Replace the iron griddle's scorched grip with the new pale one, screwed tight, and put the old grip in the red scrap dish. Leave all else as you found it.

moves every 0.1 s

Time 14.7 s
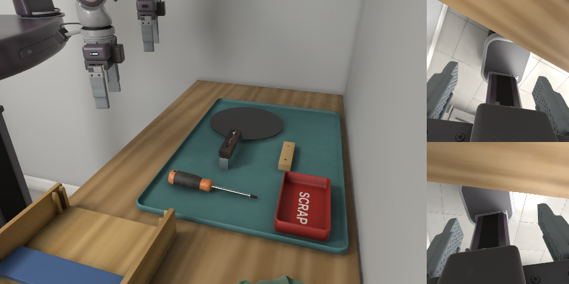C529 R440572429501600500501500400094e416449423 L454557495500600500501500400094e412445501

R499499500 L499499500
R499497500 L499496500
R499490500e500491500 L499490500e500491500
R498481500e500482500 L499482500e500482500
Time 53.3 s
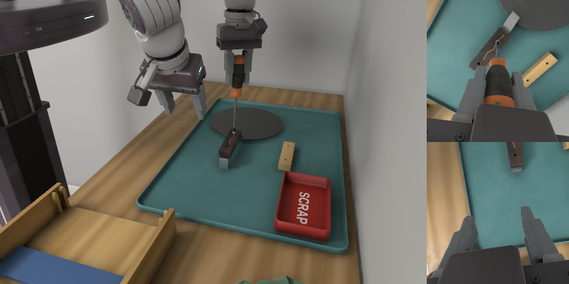C529 R488565394514588546595500470055e438462386 L514564438500600500596500527030e469463466

L500499501500486500500
L499496501500504500500
L499492500500515499500
L498490500500524499500
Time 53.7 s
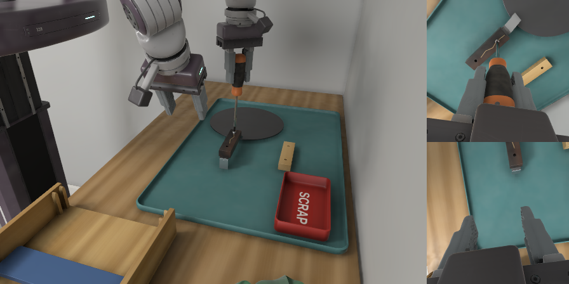C529 R488565394514588546595501470055e438461386 L515563438500600500596500528030e468462466

L497490500500537500500
L497491500500549501500
L498494500500554501500
L498498500500555500500
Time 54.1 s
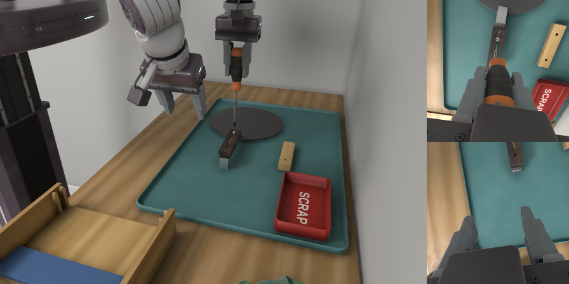C529 R488565394514588546595500470055e438461386 L514560437500600500592500461030e467460466

L497499500500555500500
L496499501500555500500
L497499502500555500500
L497499502500555500500
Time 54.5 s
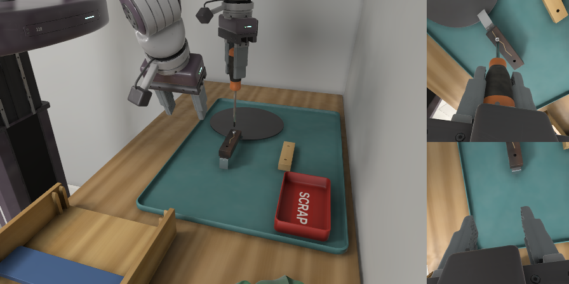C529 R488565394514588546595500470055e438461386 L513560437500600500541500409030e467459466

L498499502501555500500
L498499502501555500500
L498499502500555500500
L498499503500555500500
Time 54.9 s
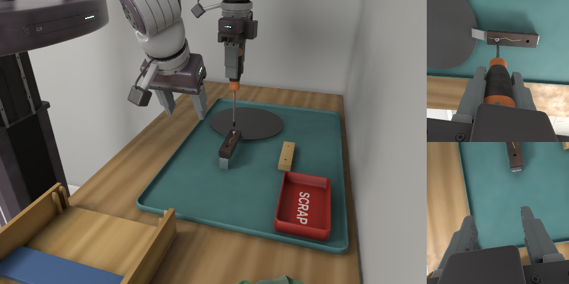C529 R488565394514588546595500470055e438461386 L513560438500600500450500413030e467459467

L499499504500555500500
L500499503501555500500
L500499503501555500500
L500499502500555500500
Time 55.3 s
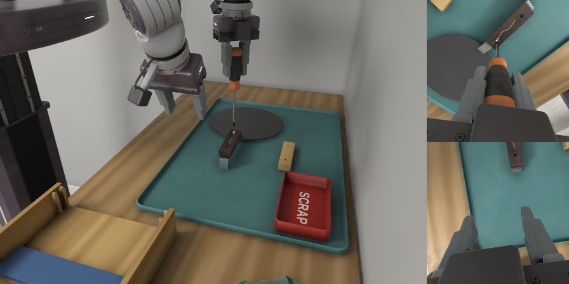C529 R488565394514588546595500470055e438461386 L513560439500600501402500480030e467459467

L501499502500556500500
L501499502500555500500
L501499502500555500500
L501498501500554500500
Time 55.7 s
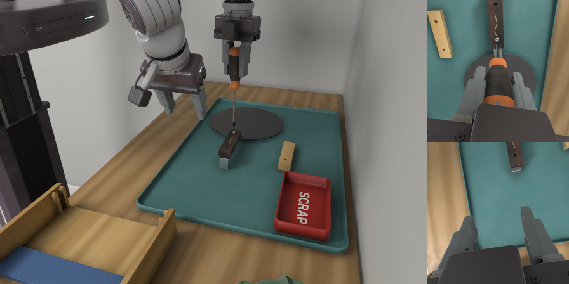C529 R488565394514588546595500470055e438461386 L514560440500600500420500560030e467459467

L501498500500548500500
L500499500500538500500
L499499501500522500500
L499499501
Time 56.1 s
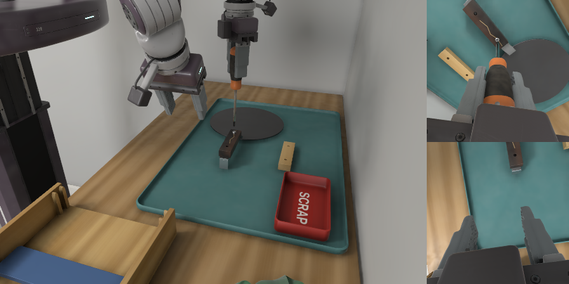C529 R488565394514588546595500470055e438461386 L514560439500600501465499594030e468459467

hold
Le503496499
hold
hold
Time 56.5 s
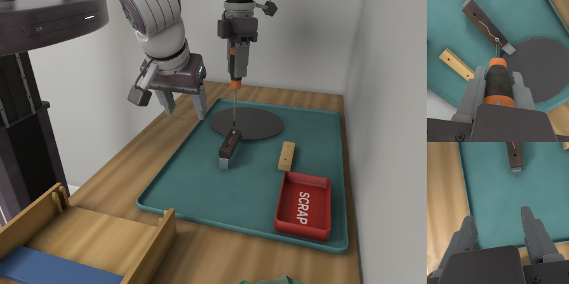C529 R488565394514588546595500470055e438461386 L514560439500600500465499594030e468459467

L500504500500502500500
L500509500500503500500
L499510500
L499509501499499499500
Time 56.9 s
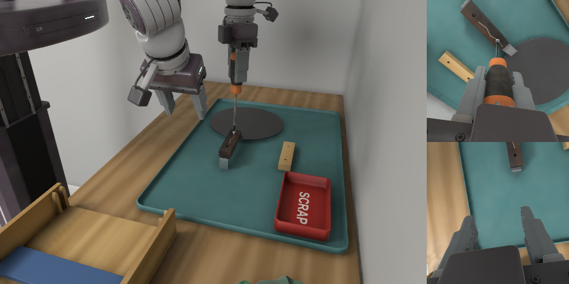C529 R488565394514588546595500470055e438461386 L514563439500600501468499595030e469461466

L499506501500492499500
L498502501500483500500
L497503502500470500500
L497503502500458500500
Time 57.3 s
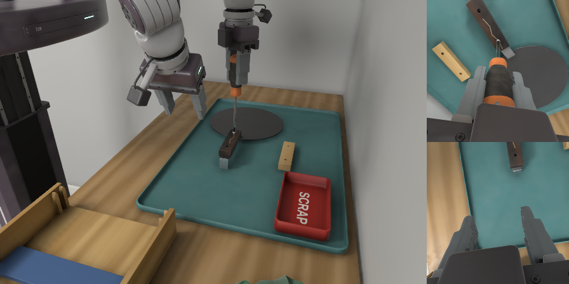C529 R488564394514588546595500470055e438462386 L514564439501600500444500583030e469462466

L497503502500450500500
L497503501499445500500
L496502501499444500500
L497502500499444500500
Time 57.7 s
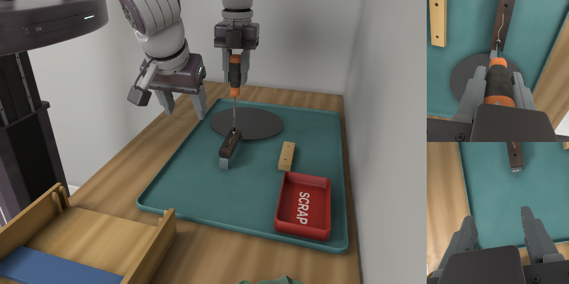C529 R488565394514588546595500470055e438462386 L514564439501600501404501528030e469461466

L497502500499444501500
L497502499499444501500
L497503499499443500500
L498503499499443500500
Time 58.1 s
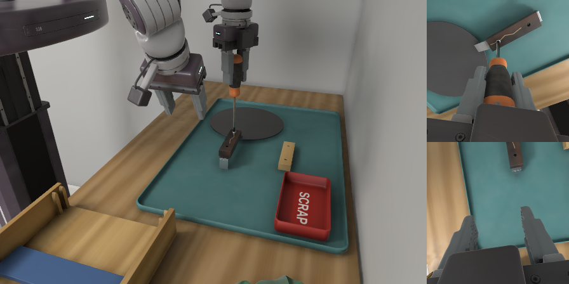C529 R488565394514588546595500470055e438462386 L513564439501600501422501437030e468461466

L498503499499443500500
L499503498499444500500
L500503498499444500500
L500503499499444500500
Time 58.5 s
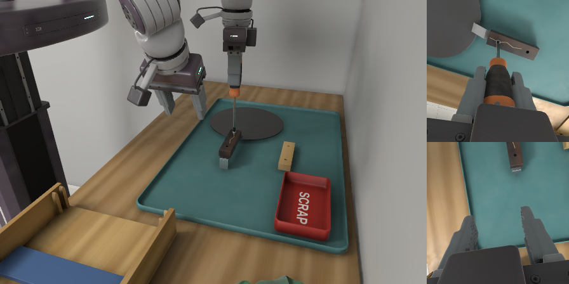C529 R488565394514588546595500470055e438462386 L513564438500600501497501400030e468462465

L500503499499444500500
L500502500499444499500
L500502500499444499500
L501502500499443499500
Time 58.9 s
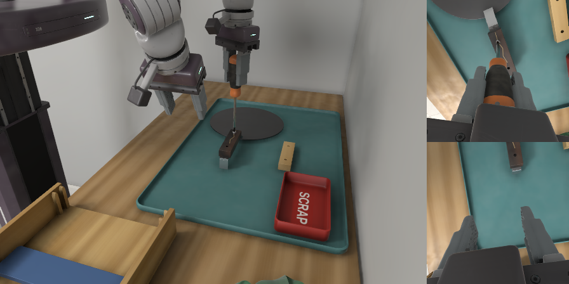C529 R488565394514588546595500470055e438462386 L513564437500600501573501432030e469462465

L501502501499443499500
L501502501499444499500
L501502501499444499500
L501502502499445499500
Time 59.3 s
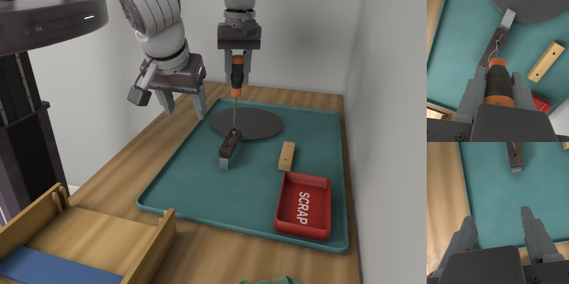C529 R488565394514588546595500470055e438462386 L514564438500600501599500510030e469463465

L501502502499454499500
L500502502500467499500
L500499501500486500500
L499496501500504500500
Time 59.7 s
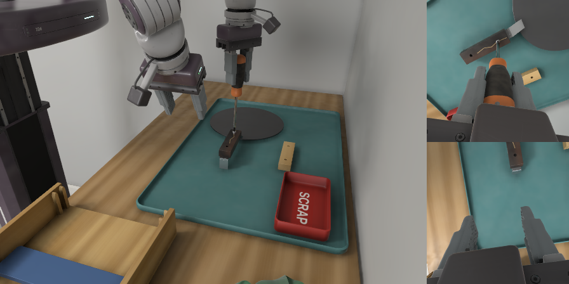C529 R488565394514588546595500470055e438462386 L515564438500600501583500556030e469463466

L499492500500515499500
L498490500500524499500
L497490500500537500500
L498491500500549501500
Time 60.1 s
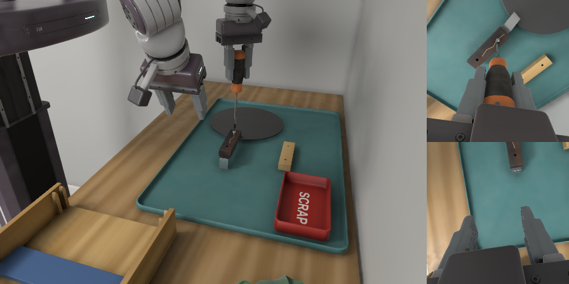C529 R488565394514588546595500470055e438461386 L514561438500600500598499520030e468460466

L498495500500554501500
L497498500500554501500
L497499500500554500500
L497499501500555500500
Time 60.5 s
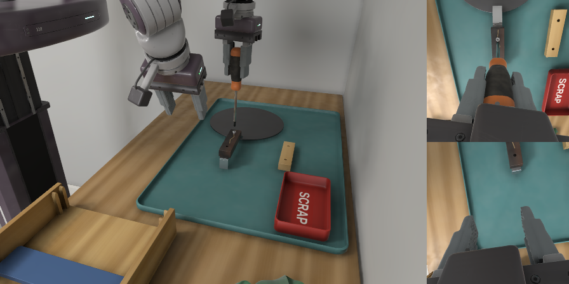C529 R488565394514588546595500470055e438461386 L514560437500600500581500442030e467459466

L496499502500556500500
L497499502500555500500
L498499502500555500500
L498499503500555501500
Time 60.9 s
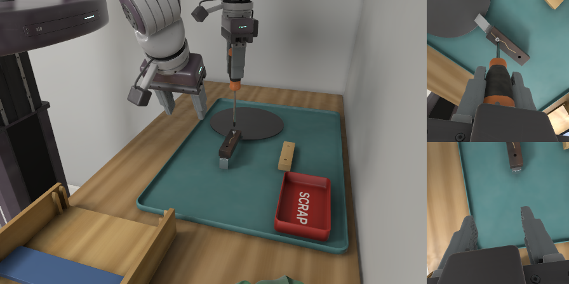C529 R488565394514588546595500470055e438461386 L513560438500600500510500400030e467459466

L498499503501555500500
L499499503501555500500
L499499503500555500500
L499499503500555500500
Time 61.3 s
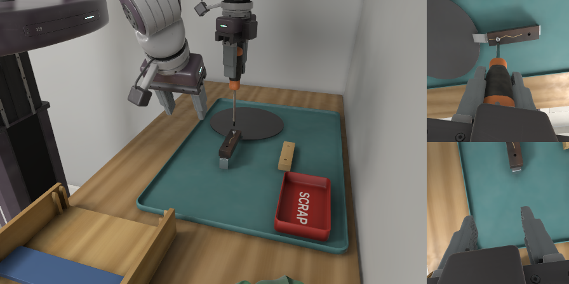C529 R488565394514588546595500470055e438461386 L513560439500600501440501420030e467458467

L500499503500555500500
L501499502500555500500
L501499502500556500500
L501499502500556500500
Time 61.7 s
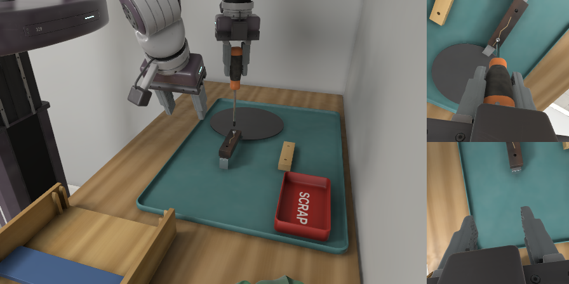C529 R488565394514588546595500470055e438461386 L513560439500600500400500503030e467458467

L501499501500555500500
L500499501500554500500
L500499501500547499500
L500498500500537499500
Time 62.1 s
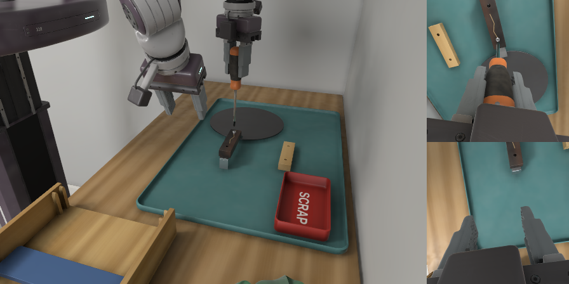C529 R488565394514588546595500470055e438461386 L514560440500600500432500573030e468459467

L500498500500522500500
hold
L499499501500501500500
hold
L499500501
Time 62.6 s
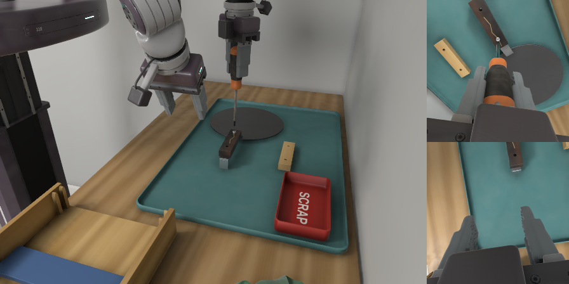C529 R488565394514588546595500470055e438461386 L514560439500600500448500585030e468459467

L499504501500498500500
L499508501500496500500
L499510500
L499510501500498500500
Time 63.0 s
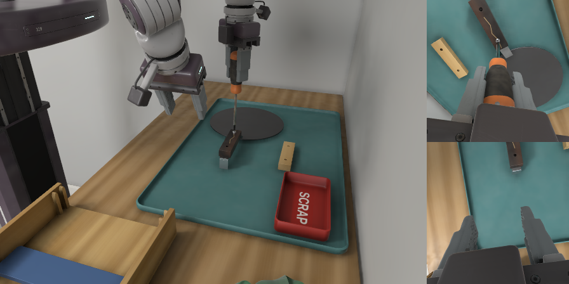C529 R488565394514588546595500470055e438461386 L514563439500600500445500584030e469461467

L498506501500492500500
L498503502500484500500
L497503502500471500500
L497503502500459500500
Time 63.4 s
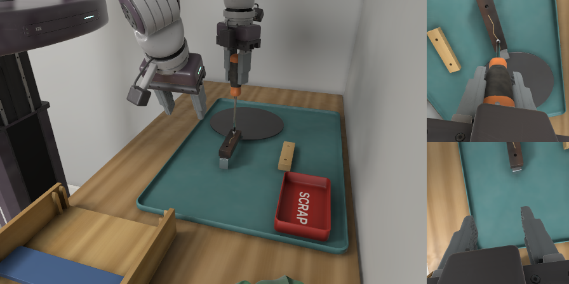C529 R488564394514588546595500470055e438462386 L514564439500600500425500567030e469462466

L497503501500452500500
L497503501499448500500
L497503501499446500500
L497503501499446500500
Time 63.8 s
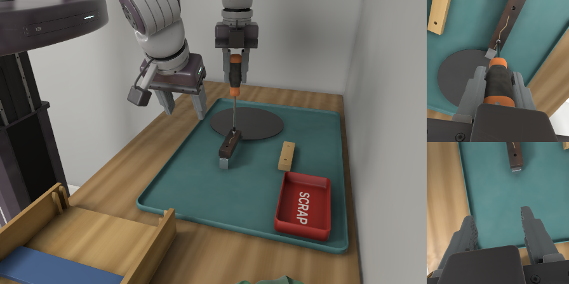C529 R488565394514588546595500470055e438462386 L513564440501600500400501496030e468461466

L498503500500446500500
L498503500500446500500
L498503500499446500500
L498503500499445500500
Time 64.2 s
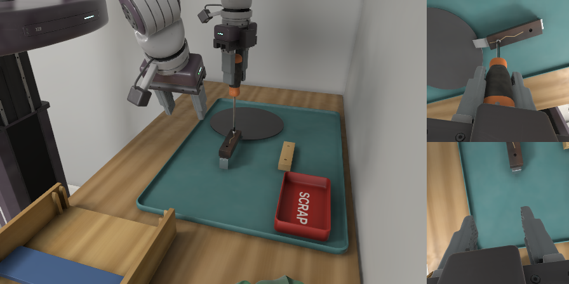C529 R488565394514588546595500470055e438462386 L513564439500600501435501424030e468461466

L498503499499445500500
L499503499499446500500
L499503499499446500500
L499503499500446500500
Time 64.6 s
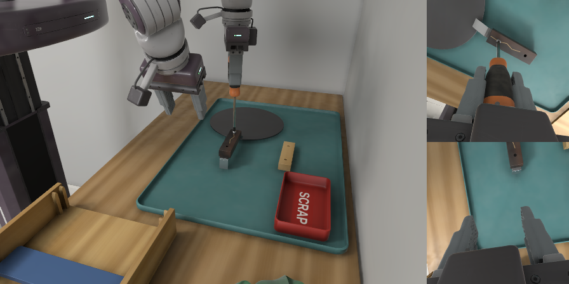C529 R488565394514588546595500470055e438462386 L513564438500600500512500401030e468462466

L500503500500446500500
L500503500499446500500
L500503501499446499500
L500503501500447499500
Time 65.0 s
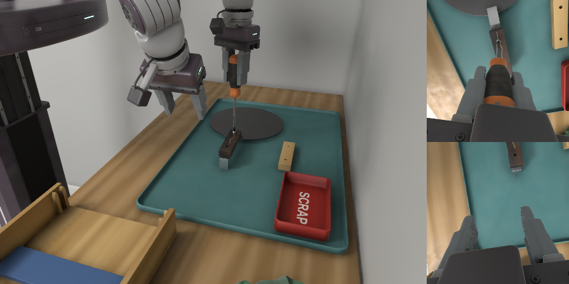C529 R488565394514588546595500470055e438462386 L513564438500600500581500441030e468462466

L500503501500456500500
L500502501500467500500
L499499501500480500500
L499496501500491500500
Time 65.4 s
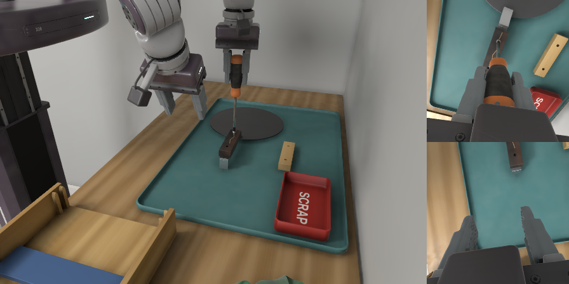C529 R488565394514588546595500470055e438462386 L514564437500600500599500488030e468462466

L499491501
L499487501
L498486501
L498488501
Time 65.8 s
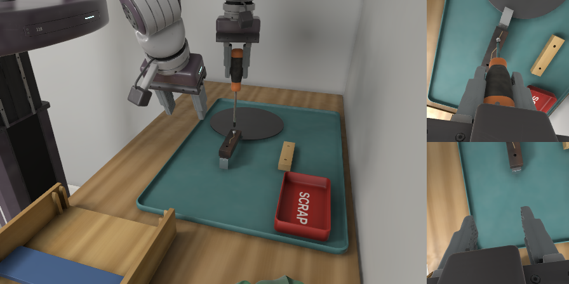C529 R488565394514588546595500470055e438461386 L514560438500600500600500490030e467459466

L499493501
hold
hold
hold
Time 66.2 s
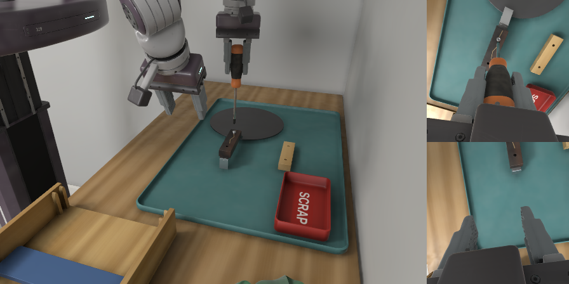C529 R488565394514588546595500470055e438461386 L514558438500600500600500490030e467459467

L494495509
R500499502499500500491 L488490519
R504498509498500500500 L481484530
R510498518497500500500 L476481539
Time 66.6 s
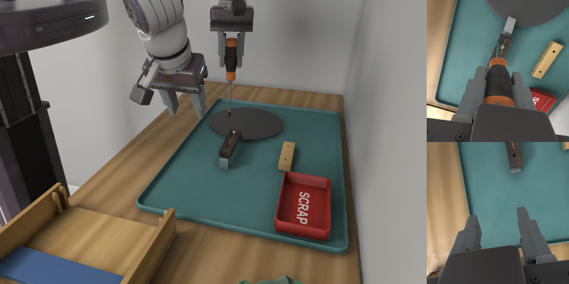C529 R489565395514588545595500470046e439461387 L509555445500600500600500490030e464451471

R518497529496500501500 L474479544
R525497538494500502500 L473478546
R528497542493500501500 L472477546
R527497540494499501500 L472477546
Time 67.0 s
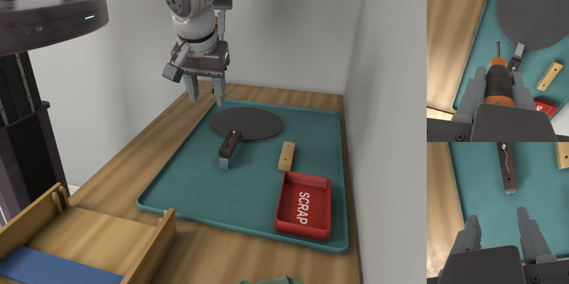C529 R500564410512592537595500470046e444462398 L498545465501600499600499490030e454438483

R521497531495500501500 L472477546
R514497521497500500500 L471478545
R506498511 L472478543
R500499503500500500500 L474479540
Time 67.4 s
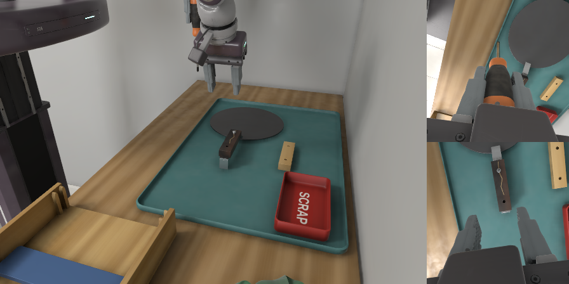C529 R507563420510594533596500471046e448464406 L487536485501600499600499490030e440428495

L479483532
L485488522
L493494511
L498498503
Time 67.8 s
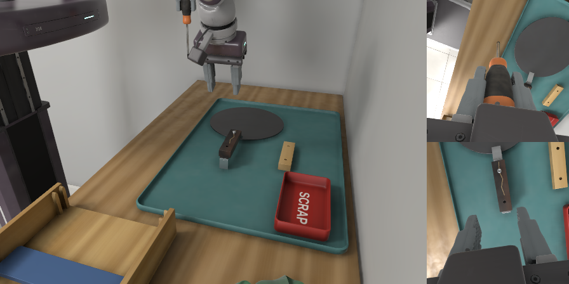C529 R507563421510594533596500471046e448464406 L481531495500600500600500490030e432425500

L499499500
hold
hold
hold
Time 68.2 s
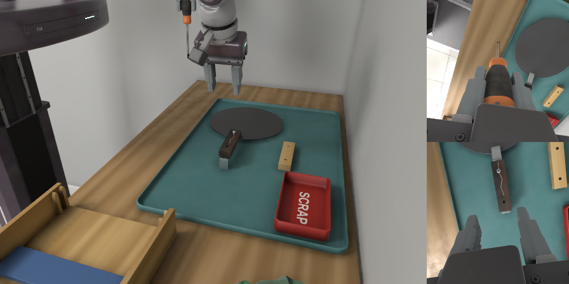C529 R507563420510594533596500471046e448464406 L481531495500600500600500490030e432425500

hold
R499499499
L498499499
hold
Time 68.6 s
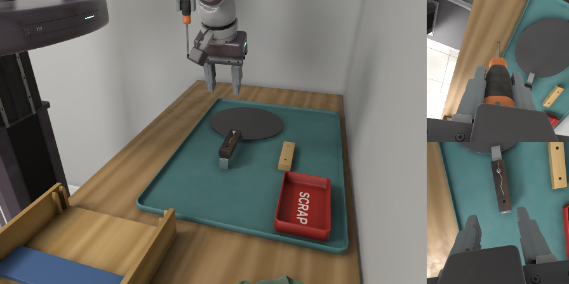C529 R507563420510594533596500471046e448464406 L481531495500600500600500490030e432425500

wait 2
R498499499
R498499498 L500499498 B500500502
R498499496500501500500 L501499496500501500500 B499500504
R498499494 L501499495500502500500 B499500506
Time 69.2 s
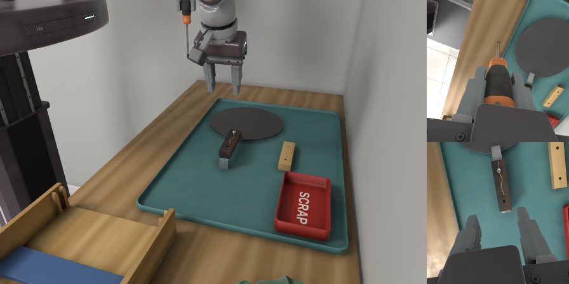C529 R507563420510594533596500471046e448464406 L481531495500600500600500490030e432425500

R498499492500502500500 L501498494 B499500507
R497499491 L502498493500502499500 B499501509
R497499489500502500500 L504499491500503500500 B498501511
R497499488499503500500 L504500490500503500500 B498500513
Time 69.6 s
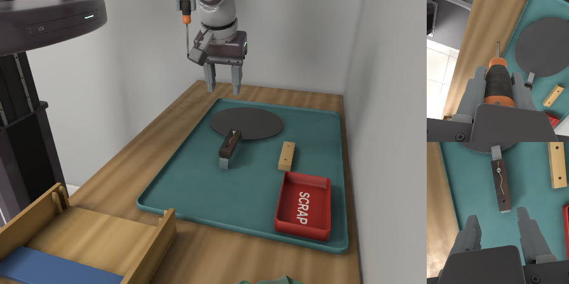C529 R507563420510594533596500470046e449464406 L481531495500600501599500490030e432425500

R497500486499503500500 L504499489500503500500 B497500515
R496499484500503500500 L505498487499503499500 B497501516
R496499483500503499500 L505499486499503499500 B497501517
R497499482500504499500 L506499486500503500500 B497500519
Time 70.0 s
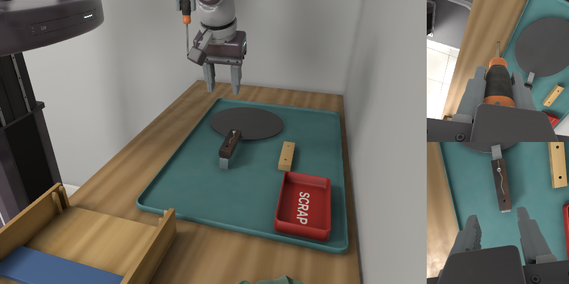C529 R507563420510594532596499471046e449463406 L480531495500600500599500490030e431426501

R497499481500504500500 L507499485500504500500 B497500520
R496499480500504500500 L507499483500504500500 B497501521
R495499479500504500500 L507499483500504500500 B496501522
R495499479500505500500 L507499483499505500500 B496501522
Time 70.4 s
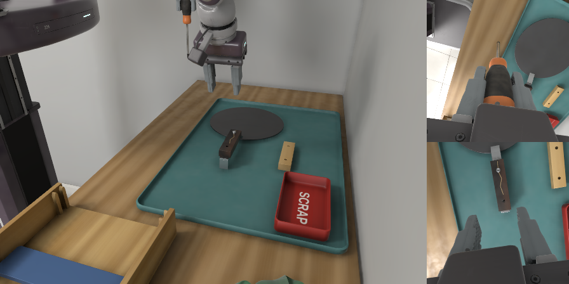C529 R507563420510594533596500471046e450462407 L481531495499600501600501490030e430427502

R495499479500505500500 L507499483499505499500 B496501523
R496499478499504500500 L507499482500505499500 B496501524
R496499478499504500500 L508499482500504500500 B496501524
R496499477500505500500 L508499482500504500500 B496500523
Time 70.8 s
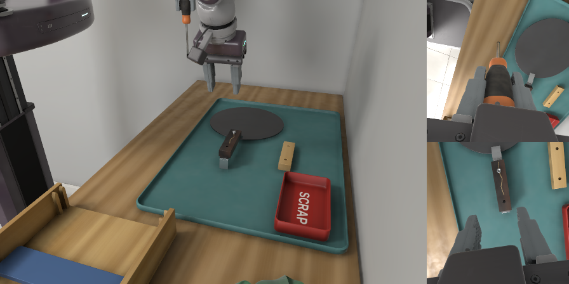C529 R507563421510594532596499471046e451461407 L480531496500600501600500490030e429429504

R496500477500505500500 L508499482499505499500 B496500523
R496500477500505500500 L508499481499505500500 B497501523
R495499479500504500500 L507499482500504500500 B497501523
R496499480500504500500 L508499484500504500500 B496501523
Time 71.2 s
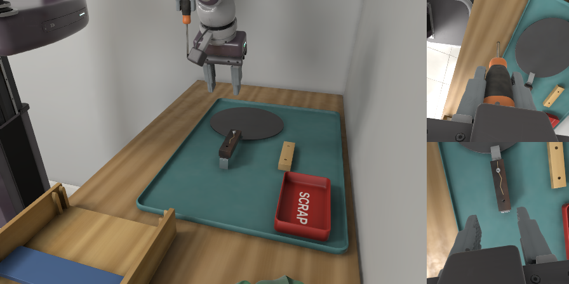C529 R507563420511594533596499471046e452460408 L481531495500600501600500491030e428430504

R496499480499504500500 L507499485500505499500 B496501522
R496498481499504500500 L506499485500504499500 B497501520
R496499482500504500500 L506499485499504500500 B497500519
R497500483500504500500 L506499486499504500500 B497500519
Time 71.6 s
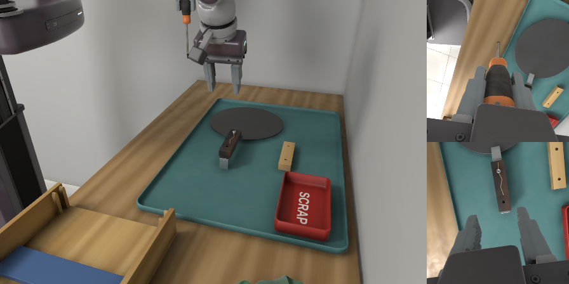C529 R507563420511594533596499471046e453459408 L480531496500600500600500490030e426432505

R497499484500504500500 L506499486500503500500 B497501518
R496499485500503500500 L505499488500503500500 B497501516
R497499488500502500500 L504499491500503499500 B498500514
R497499489499502500500 L503499492500502499500 B498500512
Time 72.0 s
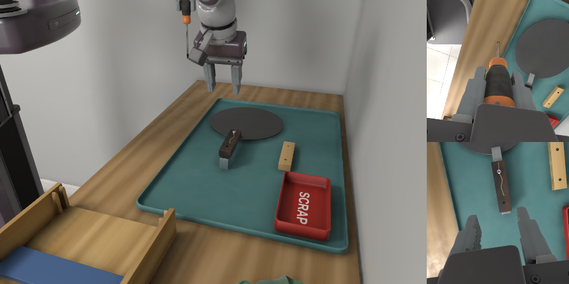C529 R507563421510594533596499471046e453459409 L480531496500600500600500490030e425433505

R498499490499502500500 L503499492500502500500 B498501511
R498499492500502500500 L503499493 B498501509
R498498494500502500500 L502499495499501500500 B499500507
R498499495 L500499497499501500500 B499500505
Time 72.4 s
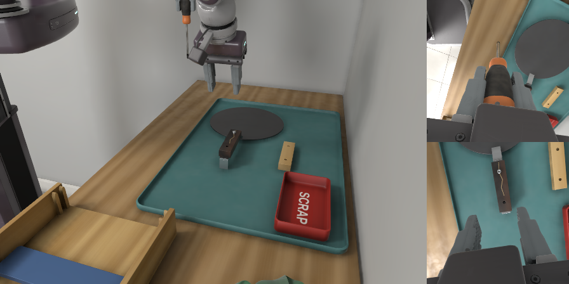C529 R507563421510594532596500471046e453459409 L480531496500600500600500491030e425434505

L500499498500501500500 B499500504
R499499499
hold
hold
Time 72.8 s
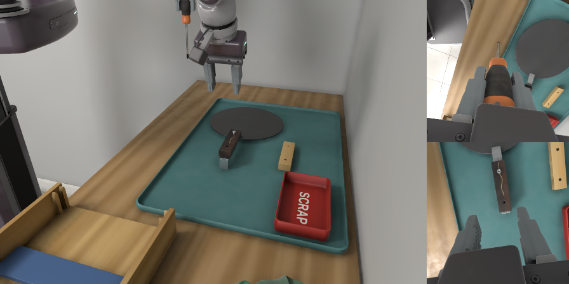C529 R507563421510594532596500471046e454459410 L480531496500600500600500491030e424435505

hold
R499500501 L499500501
R499505500e501507500 L499505501e501507500
R498513500e500515500 L498513500e500515500
R498519501e500521500 L498519500e501521500
